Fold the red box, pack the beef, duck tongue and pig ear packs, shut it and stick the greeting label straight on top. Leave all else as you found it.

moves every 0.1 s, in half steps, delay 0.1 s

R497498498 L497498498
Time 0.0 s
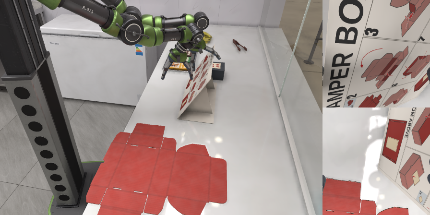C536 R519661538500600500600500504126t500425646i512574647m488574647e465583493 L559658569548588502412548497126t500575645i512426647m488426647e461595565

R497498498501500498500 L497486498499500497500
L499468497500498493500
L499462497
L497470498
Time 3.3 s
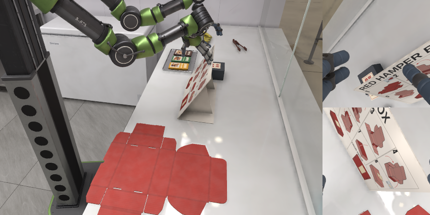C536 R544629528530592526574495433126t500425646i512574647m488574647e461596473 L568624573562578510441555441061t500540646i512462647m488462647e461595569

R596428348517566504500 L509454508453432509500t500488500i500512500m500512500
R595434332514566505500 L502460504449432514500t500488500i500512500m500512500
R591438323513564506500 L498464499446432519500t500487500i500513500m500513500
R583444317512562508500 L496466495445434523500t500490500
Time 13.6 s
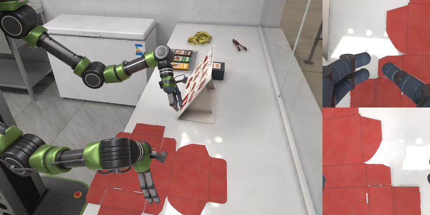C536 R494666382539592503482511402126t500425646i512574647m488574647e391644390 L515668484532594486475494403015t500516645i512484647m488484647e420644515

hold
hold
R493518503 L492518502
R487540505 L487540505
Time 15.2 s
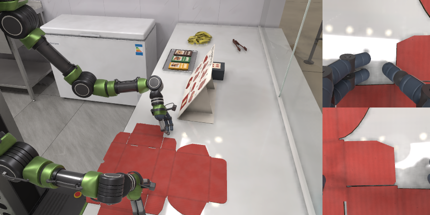C536 R483707387539592504483511402126t500425646i512574647m488574647e375659396 L505708488535592485475494403015t500516645i512484647m488485647e402660518

R432500514 L435502514
R427500516 L429502515
R427500516 L431502516
R427500516 L431502516
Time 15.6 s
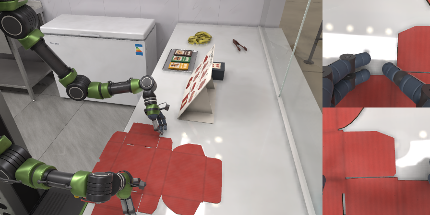C536 R473707389539592504483511402126t500425646i512574647m488574647e365665398 L495708489536592485475494403014t500516645i512484647m488486646e392665519

R431500516 L435502514m500498501
R437500515 L441502513
R449498511 L454502510m500497501
R463498509 L467502506
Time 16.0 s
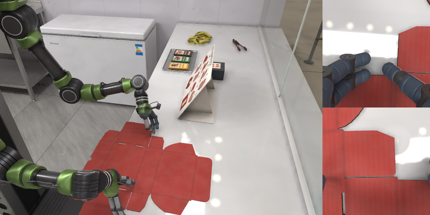C536 R463707391539592504483511402126t500425646i512574647m488574647e356670401 L486708492536592485475494403014t500516645i512484647m488486646e384669520

R478500504 L481502504
L489502502m500497501
hold
Lm500497502
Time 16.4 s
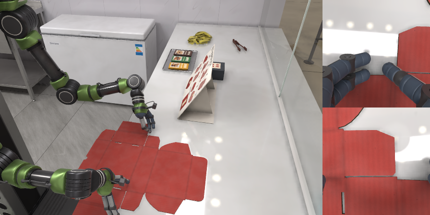C536 R459707392539592504483511402126t500425646i512574647m488574647e354670402 L483708492535592485475494403014t500516645i512484647m488485646e382670520

hold
Lm500496502
R499496502
R504474501 L499496502
R509452504499500497500 L503488499
R503438531498492492500 L508470498499500502500
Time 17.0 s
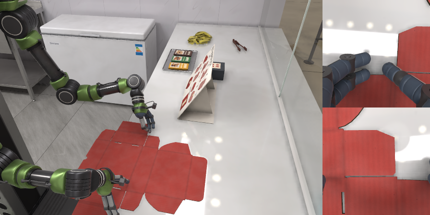C536 R459705392539592504483511402126t500425646i512574647m488574647e355670402 L483708492535592485475494403014t500516645i512484647m488485647e382670520

R491438564496484485500 L516452498498498503500m500498500
R474452603494474477500 L523444501490496510500m500502499
R461468628493468471500 L527446506483494518500
R453478644492464466500 L531454511476492525500
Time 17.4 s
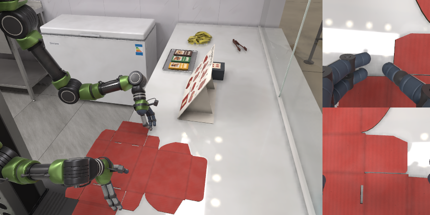C536 R458697402546589505492510401126t500425646i512574647m488574647e349672406 L485702492532593483477491403016t500516645i512484647m488483647e388668520

R451484650493462464500 L533458512473492530500
R450486652493460464500 L534460514471490531500
R450486652493460464500 L534460514470490533500
R448486651492460466500 L534460514470490533500
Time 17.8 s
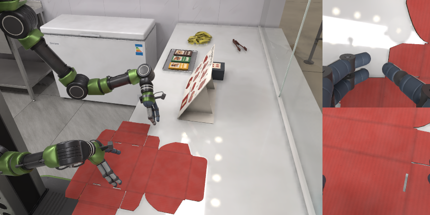C536 R451694426560579512514505401126t500425646i512574647m488574647e336675412 L491695494519594471484473405015t500516645i512484647m488484647e399662523

R449490649492462466500 L534460514471490531500
R460506642494466469500 L533462512473492530500
R470526630495472475500 L528464512474492528500
R485546604 L522472507480494523500
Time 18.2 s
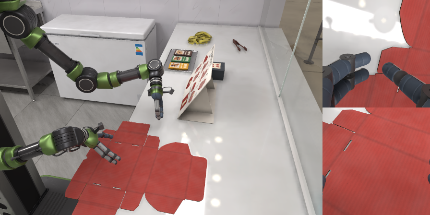C536 R444693449570568522533496406126t500425646i512574647m488574647e327676413 L496689495505590457495457410015t500516645i512484647m488484647e409654527

R496554577 L515480506486494517500
R501542544501496496500 L508488503
R500524522
hold
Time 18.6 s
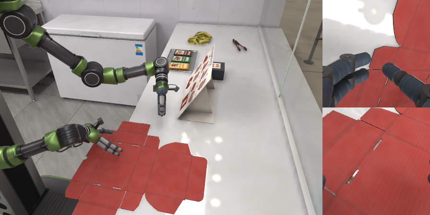C536 R444700461572565525538493408126t500425646i512574647m488574647e326676414 L498687496498586449502450414015t500516645i512484647m488484647e413650529

hold
hold
hold
hold
hold
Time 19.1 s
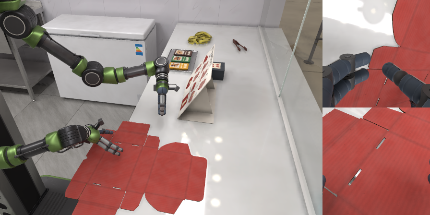C536 R443701462572564526539493408126t500425646i512574647m488574647e326676413 L498686496498586449502449414015t500516645i512484647m488484647e413650529

hold
R499498497
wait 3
R500508500
R503518499
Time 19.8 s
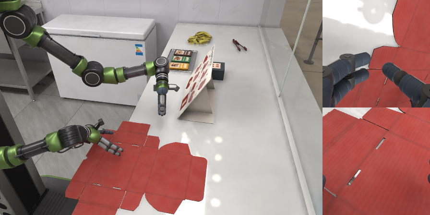C536 R444701462572564526539493408126t500425646i512574647m488574647e326676414 L498686496498586449502449414015t500516645i512484647m488484647e413650529

R504530501
R506536502
R506538502500502500500
R504534501
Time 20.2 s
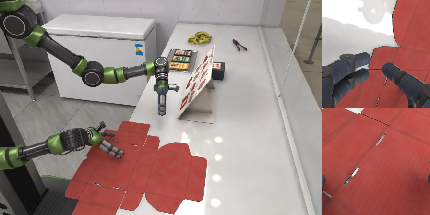C536 R445707462572564526539493408126t500425646i512574647m488574647e327676414 L498686496498586449502449414015t500516645i512484647m488484647e413650529

R501524498499502494500
R498512499496500488500 L498496499
R493506500494500474500
R490506500490500464500
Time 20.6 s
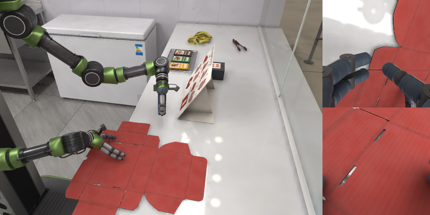C536 R445709462576560525538491408126t500424645i512574647m488574647e325676413 L498686496498586449502449414015t500516645i512484647m488484647e413650529

R490508500488500453500 L500496500
R490510500484500448500
R489510502484500446500 L501496498500502500500
R489512502482502444500t500501501 L501496498
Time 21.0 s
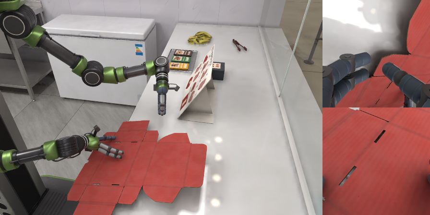C536 R444708462589540523534477409126t500424645i512574647m488574646e317676411 L498686496498586449502449414015t500516645i512484647m488484647e414650529

R490514500482502444500 L503496499
R493516500483502443500t500502501 L503494499
R494518498482502444500
R496520499482504444500 L503496499
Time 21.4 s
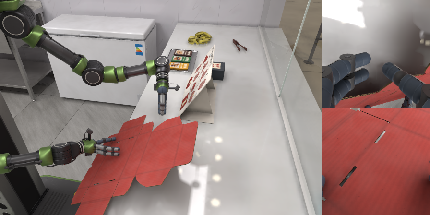C536 R442708463597512522525463411126t500425646i512574647m488575646e313675409 L499685496497586449501449414015t500516645i512484647m488484647e415649529

R497520498481504446500m500498501
R501522496482506449500t500501500 L503498499
R503520495485506458500
R506518495487508469500m500496502 L502498497
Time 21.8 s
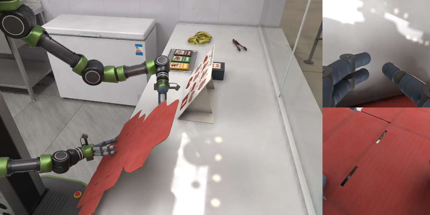C536 R441708464596486522513452413126t500426646i512574647m488576646e314675410 L499685496498586449501449414015t500516645i512484647m488484647e415649529

Rm500495502 L498500482497502505500
L493502461492504512500
R511514491t500499500m500494502 L483506428486506524500
Rm500493503 L475508401482508534500
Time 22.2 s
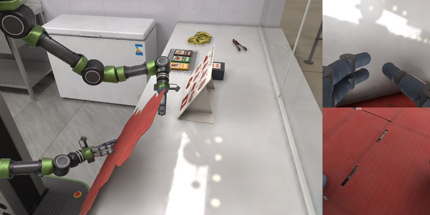C536 R440709464595479522508449414126t500426646i512574647m488577646e315675410 L497684491492584446502446416015t500516645i512484647m488484647e416648527

L467510381480508537500
Rt500498499m500492503 L463508373481508535500
L455506370481508531500
Rm500491503 L448502373483508525500
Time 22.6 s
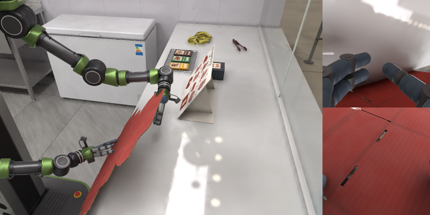C536 R440709464595478522508449414126t500426646i512574647m488576646e315675410 L491685472474575439510439421015t500516645i512484647m488484647e419645520

R513514492 L444500375485506522500
Rm500491503 L443498381489506517500
L450498399491504513500
Rm500491503 L462498421492504509500
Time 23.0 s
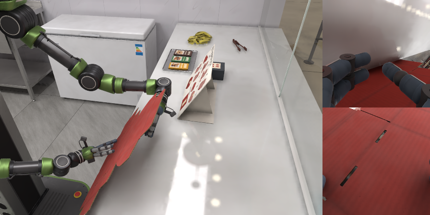C536 R440709464595478522508449414126t500425645i512574647m488576646e315676410 L482685453465568435513435425015t500516645i512484647m488484647e415648513

Rm500490503 L478500451
hold
L498502492499500502500
Rm500489504
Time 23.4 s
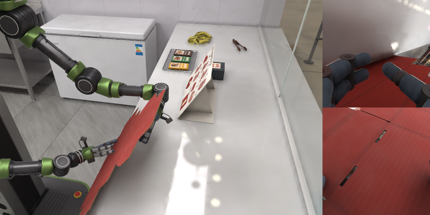C536 R440709464595478522508449414126t500425645i512574647m488576646e315676410 L479684447463565434514433427015t500516645i512484647m488484647e414650510

Rt500499500
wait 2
Rm500488505
L504504501
L507506500
Rm500488504 L509506501
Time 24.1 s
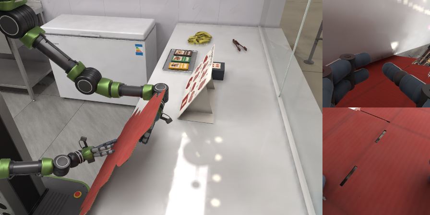C536 R440709464595478522508450414126t500425646i512574647m488575646e315676410 L479685447463565434514433427015t500516645i512484647m488484647e414650510

Rm500487504
hold
hold
hold
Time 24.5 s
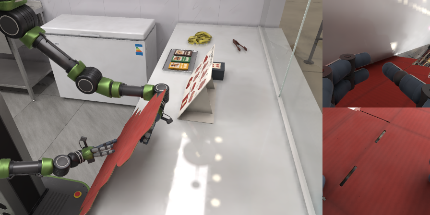C536 R440709463595478521508450414126t500424646i512574647m488575647e315675410 L480685447463565434514433427015t500516645i512484647m488484647e414649510

R513514495497504508500m500487504 L500502500
R514512493499504516500 L497498501
R516510494501504530500 L492496502
R517510492504504541500 L491494503
R519508493505504547500m500486504 L493502503
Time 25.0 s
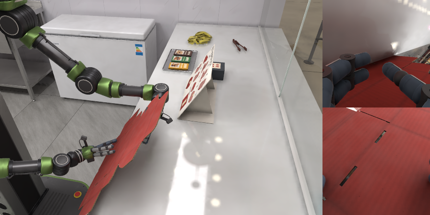C536 R441708463597487521513452413126t500425646i512574647m488575646e314675409 L479684447463565434514434427015t500516645i512484647m488484647e413650511

R519510493507504551500 L502510501
R519510493507502551500t500500499 L507518500
R517512492508500552500 L510522500
R517512492510500553500t500501500 L508526498
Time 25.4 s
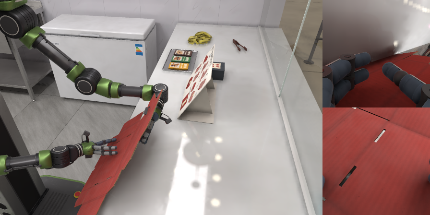C536 R442708463598510519522460411126t500424645i512574647m488574646e313675409 L479686447462565434514433427015t500516645i512484647m488484647e414650511

R516514494512498554500 L507530497
R514514493511498556500t500502501 L507532497
R513516495513498555500 L507536497
R513516495513498555500t500503502 L506538499
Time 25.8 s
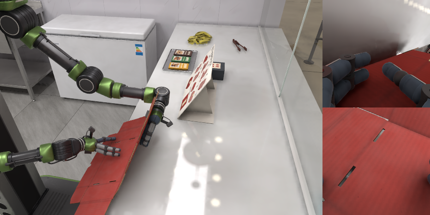C536 R444708463592535520530472409126t500423644i512574647m488573646e317676411 L480691447462564433514433427015t500516645i512484647m488484647e416647510

R511518495513496555500t500504502 L503540499
R511518495513496555500 L500540500m500501499
R508518496516496552500t500505502m500488504 L494538501
R505518496512498539500 L486522503
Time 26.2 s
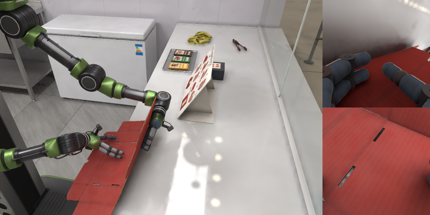C536 R445709462579557522536486408126t500423645i512574647m488573646e325676413 L480697447462564433514433427015t500516645i512484647m488484647e419644510

Rt500505502m500489505 L477502506
L464488510
L456484511
L452490511m500502500
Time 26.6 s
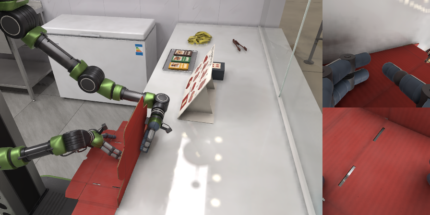C536 R446709462572566524537493407126t500424645i512574647m488573648e328676414 L478698448463565434513433427015t500516645i512484647m488484646e412651511

Rt500505502m500490503 L452496511
L452504511m500500501
Rt500505503 L452508511
L457512510m500497501
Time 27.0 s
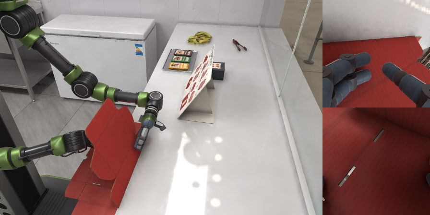C536 R446709462571566524537494407126t500424645i512574647m488573648e328676414 L471697450463565434514433427013t500516645i512484647m488487646e404658512

Rt500506503m500491503 L463514509
Rm500491502 L474510506m500496501
Lm500495501
Rm500491502 Lm500493502
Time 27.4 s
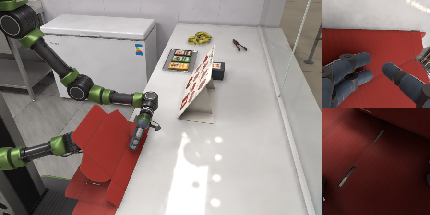C536 R446709462571565525538494408126t500425646i512574647m488573647e328676414 L466698451463565434513433427012t500516645i512484647m488490645e400661513

Rt500506502 Lm500491502
L490506500m500490503
Rt500506501m500491503 L493506500m500489503
L501502498m500488503
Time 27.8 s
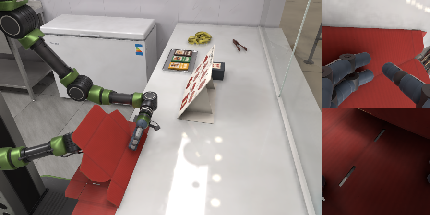C536 R446709462571565525538494408126t500425645i512574647m488574646e328676414 L466698451463565434513433427012t500516645i512484647m488490645e400661513

L515498496m500487503
L536496490m500486503
L553496485
L564502483
